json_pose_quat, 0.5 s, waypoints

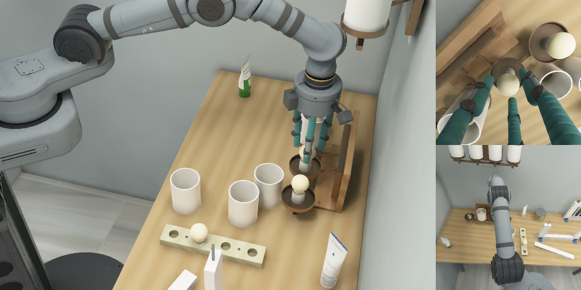R 645 -195 136, 0 0 -100, -57 -82 0, 50. Camera 120 -940 1010, 26 67 -70, 93 -37 0
{"arm": {"position": [0.645, -0.195, 0.136], "rotation": [0.001, 0.954, -0.299, 0.001], "gripper": 0.050}}

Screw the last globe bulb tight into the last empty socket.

{"arm": {"position": [0.569, -0.215, 0.172], "rotation": [-0.017, 1.000, 0.014, -0.014]}}
